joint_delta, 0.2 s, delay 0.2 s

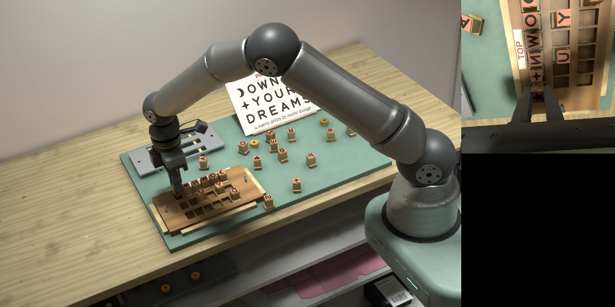R joints 30 43 -19 89 17 51 -56, 463 -393 72, 0 0 -100, 0 100 0, 17. Torso joints 513. Base. Camera 726 836 1107, -25 -75 -61, -91 40 -12

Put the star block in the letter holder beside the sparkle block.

R505517507503505478496483 B500500500
